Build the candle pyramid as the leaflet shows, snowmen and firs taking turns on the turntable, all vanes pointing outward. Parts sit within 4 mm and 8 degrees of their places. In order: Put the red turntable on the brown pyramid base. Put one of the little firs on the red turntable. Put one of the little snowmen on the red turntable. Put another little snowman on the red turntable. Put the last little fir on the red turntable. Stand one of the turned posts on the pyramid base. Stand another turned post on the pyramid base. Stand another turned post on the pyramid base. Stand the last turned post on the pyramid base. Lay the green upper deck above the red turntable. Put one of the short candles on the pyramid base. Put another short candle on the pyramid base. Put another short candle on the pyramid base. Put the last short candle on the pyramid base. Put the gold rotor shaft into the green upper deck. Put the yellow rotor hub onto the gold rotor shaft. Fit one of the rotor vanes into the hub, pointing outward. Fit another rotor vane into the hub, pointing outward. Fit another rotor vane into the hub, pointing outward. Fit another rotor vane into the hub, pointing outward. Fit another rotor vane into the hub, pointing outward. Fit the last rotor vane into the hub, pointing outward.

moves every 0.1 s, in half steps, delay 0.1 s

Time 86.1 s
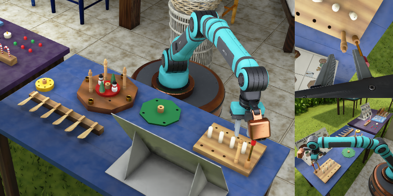C539 R598766538500599488600500505034

hold
hold
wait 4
R498496504
hold
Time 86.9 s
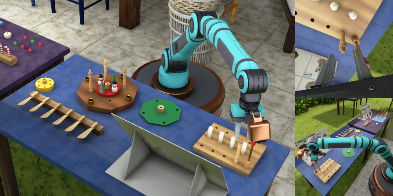C539 R598767537500599488600500505034

R498494504
hold
hold
hold
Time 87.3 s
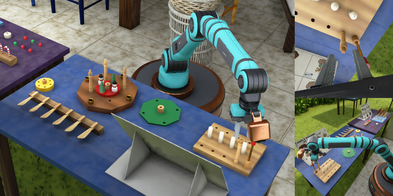C539 R598767538500599488600500505034

R500516502
R500538502
R500558502
R500562502498498500500
R500552502
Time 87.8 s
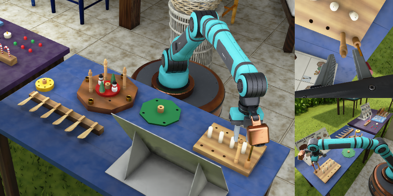C539 R598773537500599488600500505034

R500538502
R498520504
R498508504500500498466
hold
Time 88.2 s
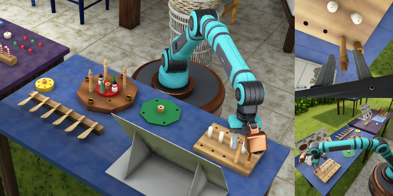C539 R598781537500599487600500506034

hold
hold
R500494502
R500478502
R498458504
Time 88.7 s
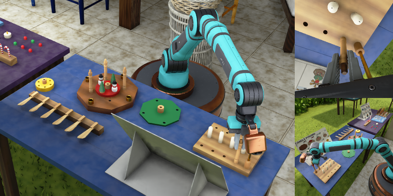C539 R598781537501599488600499506016

R487430515
R470414528
R437412551
R406426567
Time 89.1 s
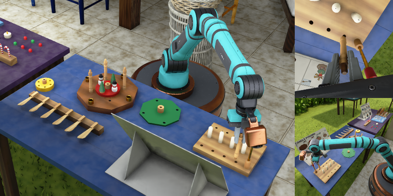C539 R596772539501599487600499506016

R381448581
R371466589
R369482593
R369490593
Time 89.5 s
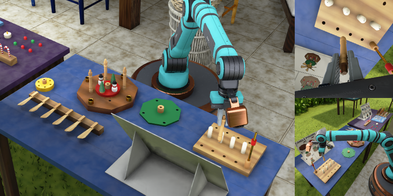C539 R578762551502599487600499506016

R367496593
R366500595
R364500595
R366498595
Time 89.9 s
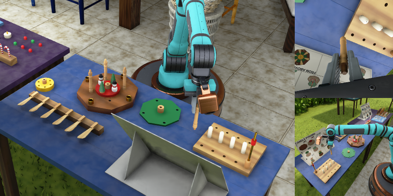C539 R555762566502599487600499506016

R367496593
R367496591
R367498593
R367498593
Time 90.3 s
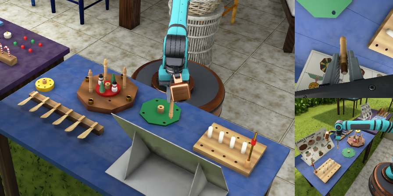C539 R532762582502599487600499506016

R365498593
R365498591
R365498593
R367500593
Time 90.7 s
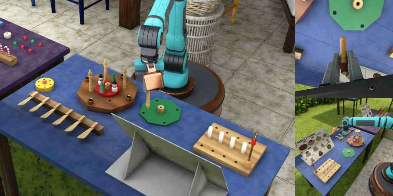C539 R506762599502599487600499506016

R367506593
R369516591
R379530583
R396546572
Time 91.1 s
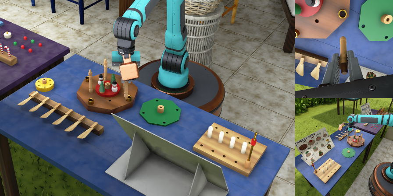C539 R486764613502599487600499506016

R427552550
R456550530
R481532513
hold
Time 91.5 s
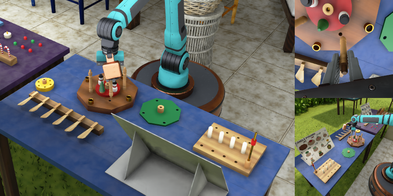C539 R472772622502599487600499506016

hold
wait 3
R502498500
hold
R502498500
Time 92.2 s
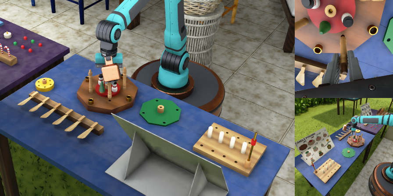C539 R471774623501599488600499506016

R502498500
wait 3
R500506502500500502500
R500514502
R502520502
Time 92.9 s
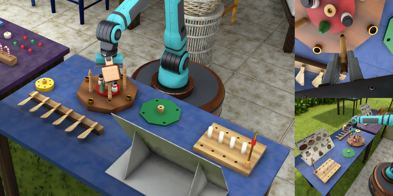C539 R471774622501599488600499506016

R502520502
R502520502
R500518502
hold
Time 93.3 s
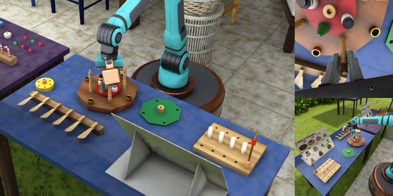C539 R471778623501599488600500506016

hold
hold
R502504502500502500511
hold
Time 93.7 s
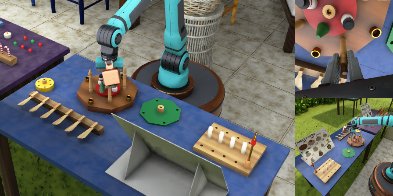C539 R471779623501599487600500506016

hold
R500498502
R500484502
R500462502
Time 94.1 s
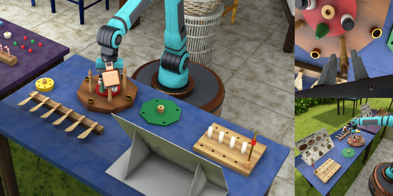C539 R471780623501599487600500505027

R502442492
R507430474500502500500
R527438453502506500500
R556458439504510500500
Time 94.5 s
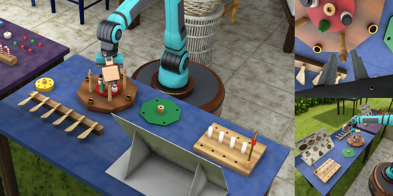C539 R472772621501599487600500505027

R589484441506514500523
R621510459506516500500
R637532480508518500500
R646546496508518498500
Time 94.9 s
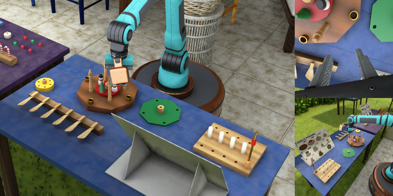C539 R484768611499600491600500497050

R646558506508518498500
R641568514508516496500
R631578517508516496500
R615584517508514496500
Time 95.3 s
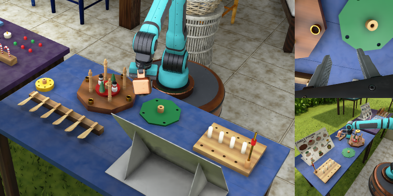C539 R512780612499600496599501485050

R589580513506510498500
R558566509504506498500
R530546508
hold
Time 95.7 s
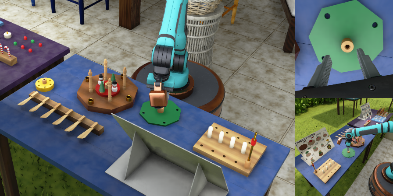C539 R526792613499600500598501480050

hold
hold
hold
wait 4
R500508504
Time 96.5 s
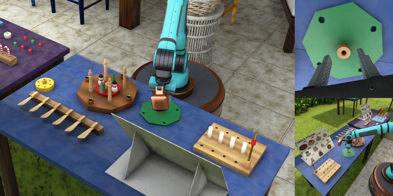C539 R527795614500600500598500480050

R500520504498502500500
R500530504
R500532502
R500528502500500500500
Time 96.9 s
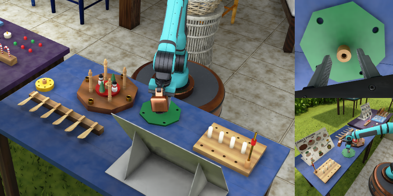C539 R527800614500600500598500479050

R500522502
hold
R500504502500500500460
R500498502500500500460
